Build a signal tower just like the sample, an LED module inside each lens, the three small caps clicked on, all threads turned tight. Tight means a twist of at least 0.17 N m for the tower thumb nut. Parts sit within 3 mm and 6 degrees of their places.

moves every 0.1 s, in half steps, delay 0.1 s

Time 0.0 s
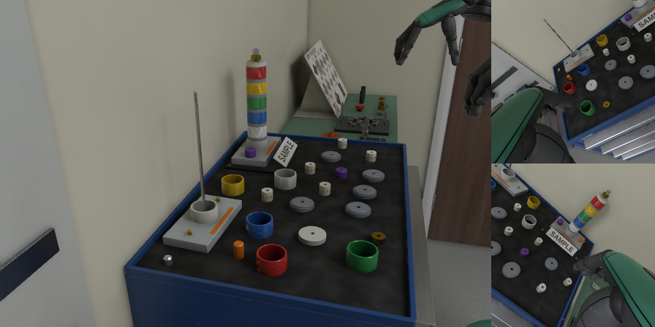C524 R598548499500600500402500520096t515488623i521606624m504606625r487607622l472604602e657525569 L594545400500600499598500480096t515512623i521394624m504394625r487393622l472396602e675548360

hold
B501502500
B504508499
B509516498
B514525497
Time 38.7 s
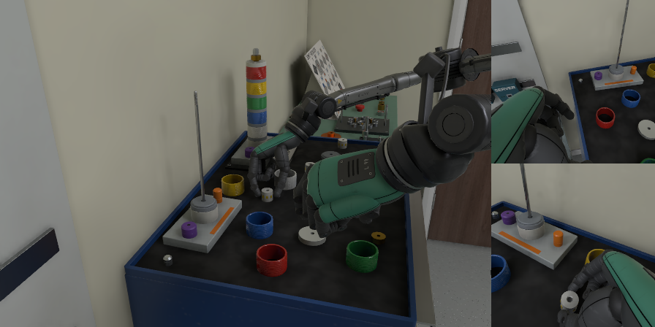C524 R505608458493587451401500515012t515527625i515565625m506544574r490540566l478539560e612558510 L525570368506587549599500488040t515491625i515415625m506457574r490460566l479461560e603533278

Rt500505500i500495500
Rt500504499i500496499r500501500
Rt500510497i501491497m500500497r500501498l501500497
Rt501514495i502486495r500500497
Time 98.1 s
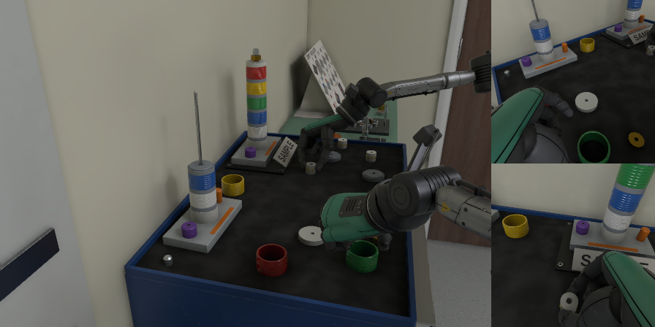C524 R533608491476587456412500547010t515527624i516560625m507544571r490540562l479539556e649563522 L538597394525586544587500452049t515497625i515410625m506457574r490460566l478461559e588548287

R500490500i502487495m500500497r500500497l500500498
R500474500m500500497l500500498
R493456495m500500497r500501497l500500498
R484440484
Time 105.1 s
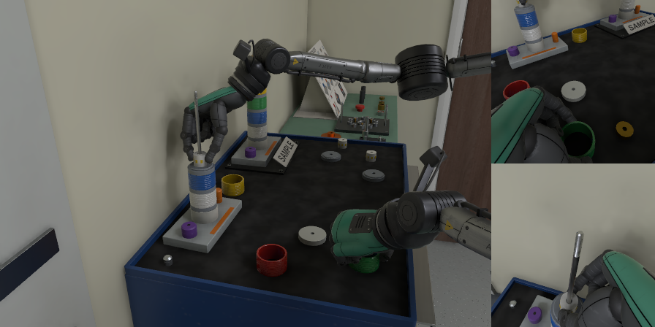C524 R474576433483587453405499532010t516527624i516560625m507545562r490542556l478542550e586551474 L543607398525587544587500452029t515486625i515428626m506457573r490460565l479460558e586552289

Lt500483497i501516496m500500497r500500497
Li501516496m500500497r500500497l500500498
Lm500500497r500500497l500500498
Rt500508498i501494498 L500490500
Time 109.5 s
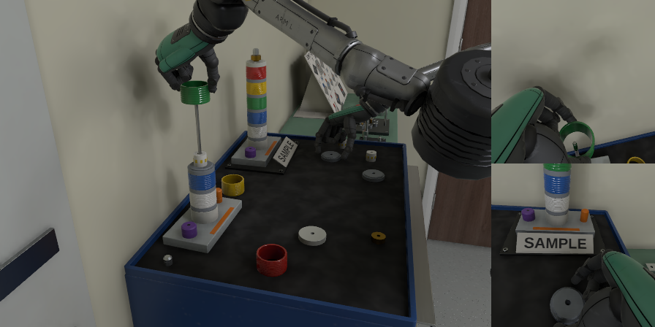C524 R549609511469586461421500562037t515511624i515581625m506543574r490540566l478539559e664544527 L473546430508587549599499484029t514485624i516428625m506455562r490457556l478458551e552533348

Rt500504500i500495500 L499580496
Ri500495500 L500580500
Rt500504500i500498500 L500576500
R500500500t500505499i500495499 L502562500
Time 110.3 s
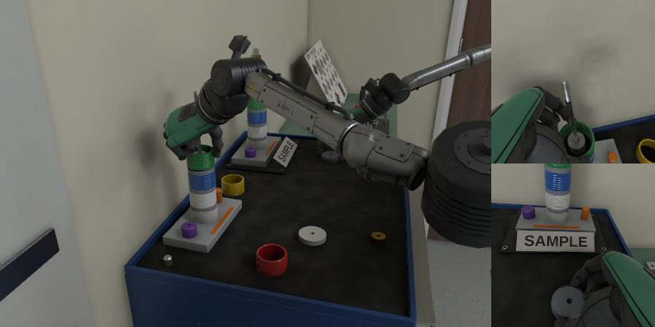C524 R549609510469587461421500562028t515516624i516575625m506543572r490540564l479540558e664544527 L473574429508587549599500484029t514485624i516428625m506455562r490457556l478458551e554548343

Rm500500497r500500497l500500498 L500504500500500500500
Rt501516497m500500497r500500497l500500498
hold
R500496500m500500497r500501497l500501498 Lt501487498i502513497
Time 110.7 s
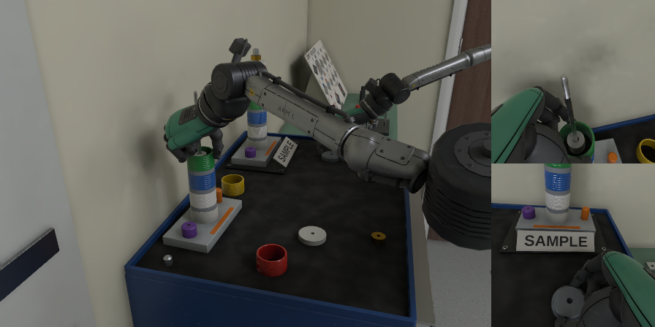C524 R549609510469587461421500562028t515516624i515575625m506544568r490540560l479540555e664544527 L473575429508587550599500484029t515485624i515428625m506455562r490457556l478458551e554548343

R498484500 L500504500500498500500t500496500i500504500e499494496
R496466499m500500497l500501498 L500504500500496500500t500501500i500499500
R486448488m500501498r500501498l500501498 L502502500500494500500t500501500i500499500
R472438476500496500500 L502502500500494500500t500501500i500498500
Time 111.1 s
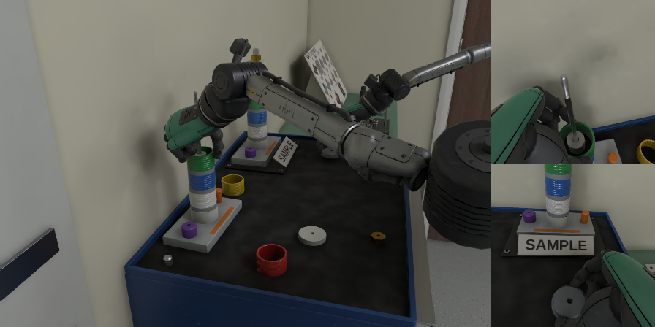C524 R548606510469586461421499562028t515516624i515575625m506544565r490541558l478541553e664543527 L473575429507586550599500486031t515487624i515427626m506455562r490457556l478458551e554547343

R454432460500492500500 L500500500500494500500t500502500i500498500
R440430448500492500500t500516498m500501499r499502499 L500498498500494500500t500505500i500493500m500501502r500501501l500501501
R434432443500492500500 L499496492t500509500i500487500m500501506r500501502
R433434441500490500500 L498496482t500510500i500486500m500500507r500502506l501502505
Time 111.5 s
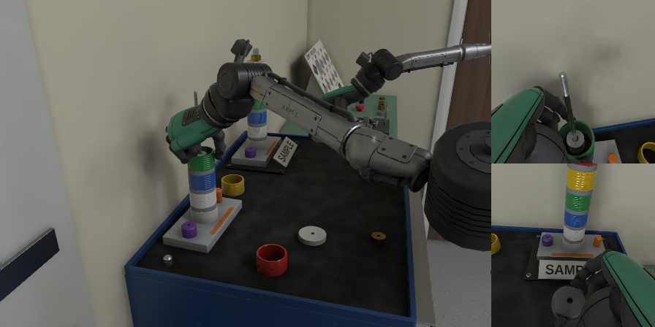C524 R539591502470586459419500559028t515516624i515575625m506545563r490542556l478541551e657549527 L473575429505586550600500490035t515489624i515423626m506455563r490457556l478458551e554547342

R433436441502490500500 L499498466t500505500m500500506r500501504l501501504
R433438439502492500500 L505502447t500501500m500500505r500501506l501501506
R431438437500492502500 L525516432500502498500m500501504r500501505
R431438437500490502500 L544534425500504498500m500501503l501501503
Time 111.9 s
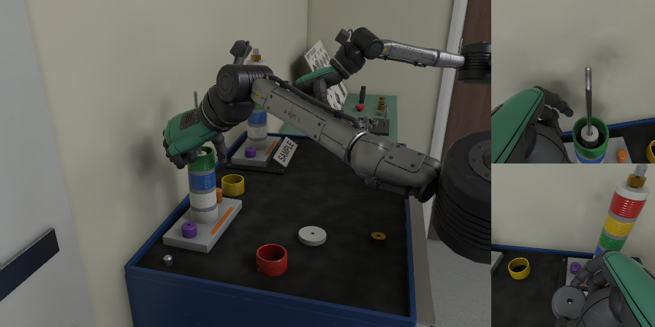C524 R525578489474587458415500553029t514516624i515575625m506545563r490543556l478541551e637558522 L473575422504587550600500491050t515498625i515410626m506456571r490459562l478460556e555548336

R433438439500490502500 L557544428500504500500m500500502
R433440439500492500500 L561548433500506500500r500500501l500500501e540518412
R433440439500492500500 L564550437e545508415
R431440439500492502500 L564552439502504498500
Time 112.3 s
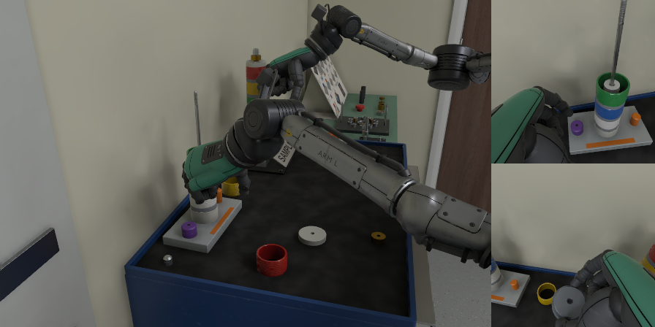C524 R510564475477587456411500546029t514516624i515575625m506545563r490543556l478541551e616557513 L485584406505587549599501488049t515497625i515410626m506456574r490460566l479461559e562553316

R431440439500492502500 L561548443502504498500
R433442437500492502500 L554542450500506498500
R433442437500492502500 L541532462
R433444437500492502500 L529522474
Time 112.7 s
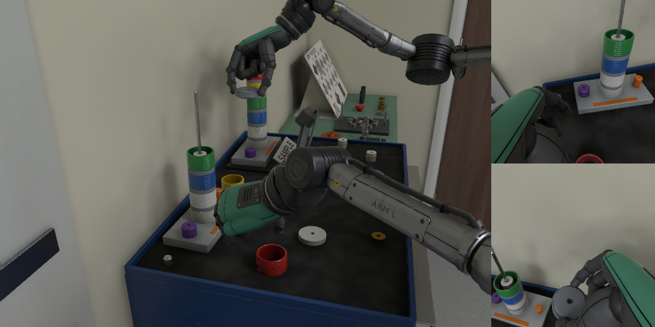C524 R495551461481587454408500540029t514516624i515575625m506545563r490543556l478541551e599549500 L498594394507587549599500485049t515497625i515410626m506456574r490460566l479461560e573554301

R437450440500492502500 L514512486
R444460445500494502500 L505504495
R459476453500496502500
R477490463500498502500
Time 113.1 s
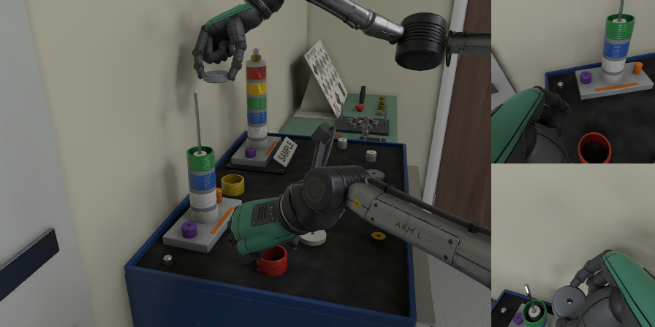C524 R481541448484587453406500533029t514516624i515575625m506545563r490543556l478541551e587536483 L502597390508587549599500485049t515497625i515410626m506456574r490460566l479461560e576553297

R489498481
R497500496498500502500
hold
hold
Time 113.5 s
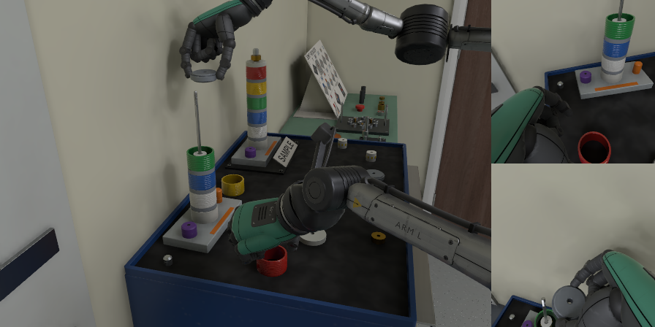C524 R478539442484587453405500532029t514516624i515575625m506545563r490543556l478541551e585533477 L502597390508587549599500485049t515497625i515410626m506456574r490460566l479461560e576553297

R491500477
R484502454
R485504452
R489506465
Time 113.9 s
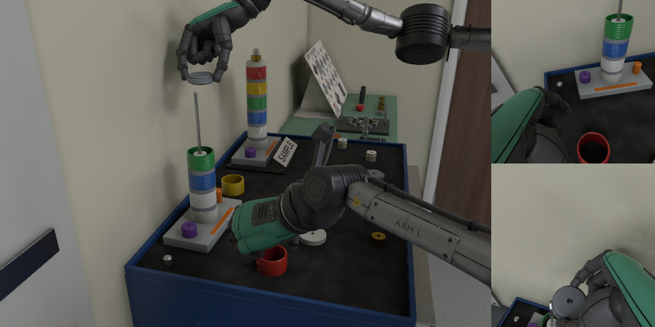C524 R476540438484586452405500532029t514516624i515575625m506545563r490543556l478541551e584532473 L502597391508587549599500485049t515497625i515410626m506456574r490460566l479461560e576553297

R495506480
R499506492
R500510498
R500514500
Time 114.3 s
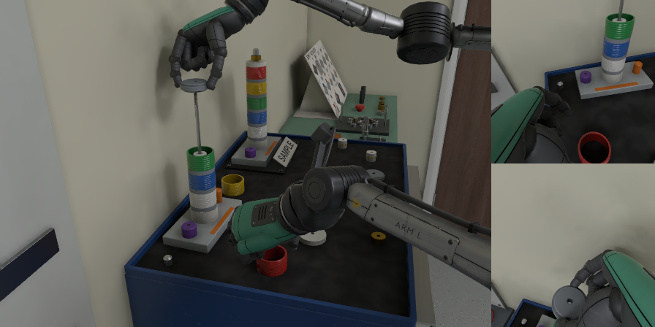C524 R475541432484587453405500532029t514516624i515575625m506545563r490543556l478541551e583531469 L502597390508587549599500485049t515497625i515410626m506456574r490460566l479461560e576553297

R500510500
hold
hold
hold
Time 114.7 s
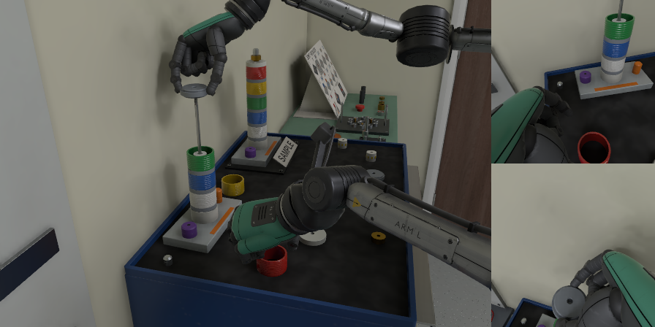C524 R475543432484586453405500532029t514516624i515575625m506545563r490543556l478541551e583532470 L502597391508587549599500485049t515497625i515410626m506456574r490460566l479461560e576553297

R500518502
R500540502
R500560500e504544512
R500570500e506550511
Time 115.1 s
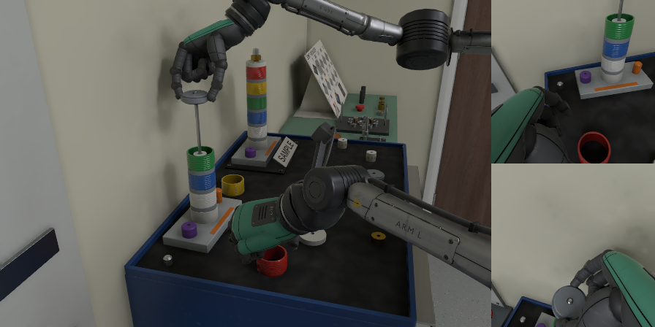C524 R475548432484587453405500532029t514516624i515575625m506545563r490543556l478541551e583535471 L502597390508587549599500485049t515497625i515410626m506456574r490460566l479461560e576553297

R500576502
R502572502
R502560500t502517497
R500542500
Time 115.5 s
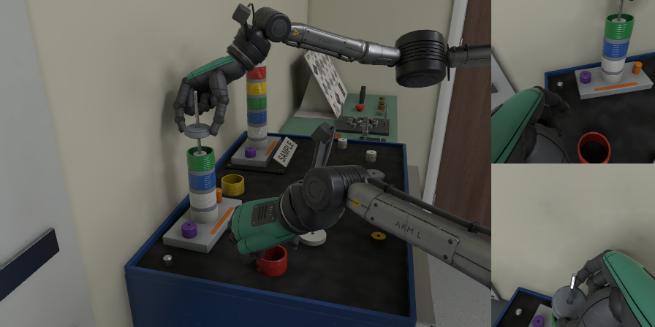C524 R475564432484587453405500532029t514516624i515575625m506545563r490543556l478541551e585545474 L502597391508587549599500485049t515497625i515410626m506456574r490460566l479461560e576554297

R500526500
R502516500 L500500500
R502506500
hold
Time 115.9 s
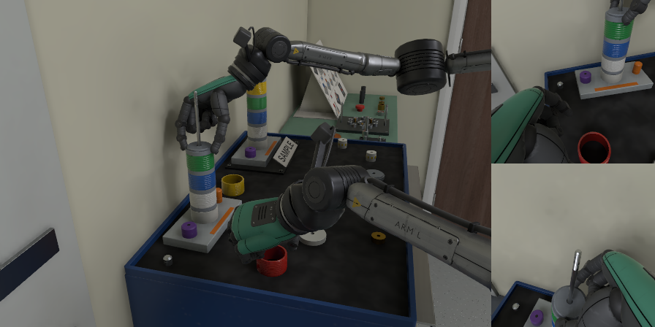C524 R475571433483587453405499532029t515516624i515575625m506545563r490543556l478541551e585548474 L502597391508587549599500485049t515497625i515410626m506456574r490460566l479461560e576554297

R500502500
hold
Rt500512498i501488498
R500502500500502500500t500504500i501496500
R500500500500504500500t500499500i500501500
R500500500500506500500t500499500i500501500
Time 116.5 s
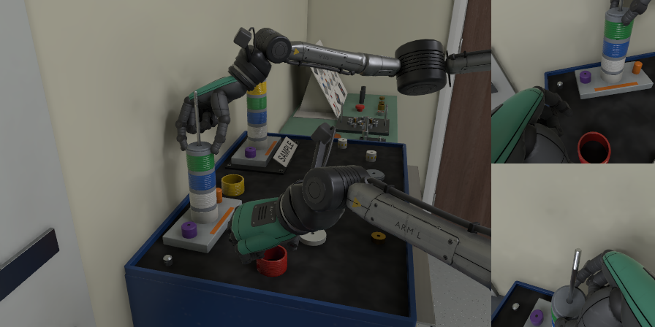C524 R475571433483586453405499533029t515516624i515575625m506545563r490543556l478541551e585548474 L502597391508587549599500485049t515497625i515410626m506456574r490460566l479461560e576554297

R500500500500506500500t500499500i500502500
R500500500500506500500t500498500i500502500
R502498500t500495500i500506500m500499502r500499501l500499501
R503496508500502500500t500496500i500505500m500499505r500499502l501498503
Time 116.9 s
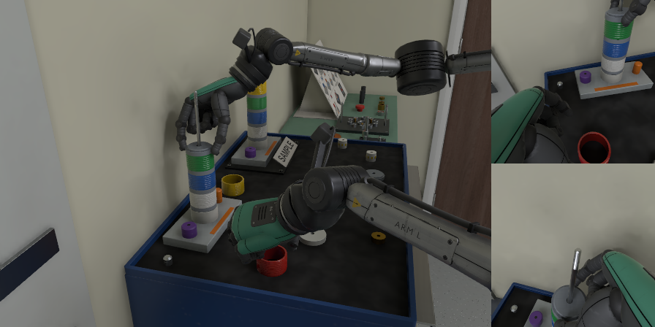C524 R475571433481586453407500537033t515514624i515578625m506545563r490543556l478541551e585549475 L502597391508587549599500485049t515497625i515410626m506456574r490460566l479461560e576554297

R506496517t500498500m500500506r500498506l501498505
R517496532500502500500m500500506r500499504l500500504
R531496546t500501500m500500505l500500502
R551504560500502500500m500499505r500500502l500500502e538532569
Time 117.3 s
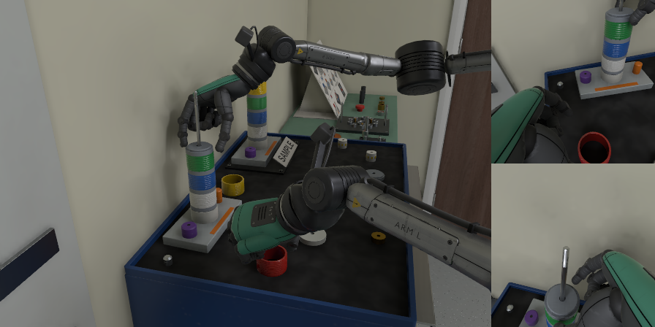C524 R476570436480586454408500538038t515510624i515582625m506545569r490541561l478539556e587550478 L502597390508587549599500485049t515497625i515410626m506456574r490460566l479461560e576554297

R570512567500504500500e551540580
R580518568500506498500r500500502e562538582
R581518564500506498500r500500502l501500502e567532576
R581520560500506498500r500500502
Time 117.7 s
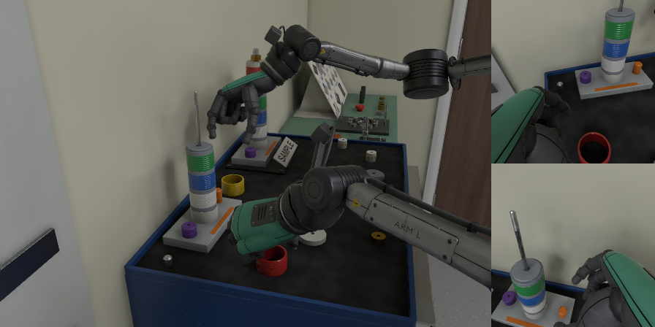C524 R490572450479587455409499541037t515511624i515583625m506544574r490541563l478539557e598557495 L502597391508587549599500485049t515497625i515410626m506456574r490460566l479461560e576553297

R581520560500506498500r500500502
R581522560500506498500
R583522559500504500500r500499501
R583522559500504500500
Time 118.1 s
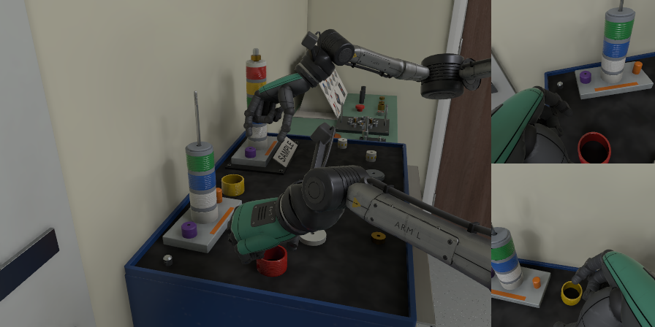C524 R507577463476587456411499546037t515511624i515583625m506544574r490541565l479539559e614562510 L502597391508587549599500485049t515497625i515410626m506456574r490460566l479461560e576554297

R583524559500506498500
R583522559498506498500
R583522559498506498500
R583522559500506498500
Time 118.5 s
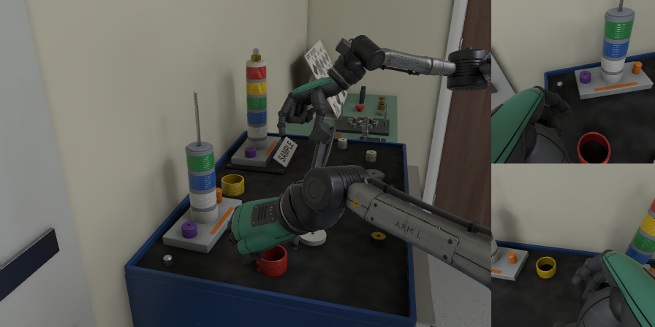C524 R525582476474586457414499550037t515511624i515583625m506544574r490540566l479539559e635560521 L502597391508587549599500485049t515497625i515410626m506456574r490460566l479461560e576554297

R583522559500506498500
R581524558500504498500
R581524558500504498500
R583522557500506498500
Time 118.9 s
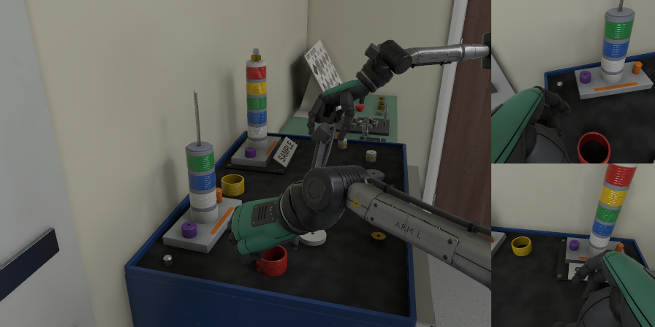C524 R543587489472587459416499554037t515511624i515583625m506544574r490540566l479539559e657548527 L502597391508587549599500485049t515497625i515410626m506456574r490460566l479461560e576554297

R583522557498506500500
R581522558498506500500
R581522558500506498500
R576522554500506498500
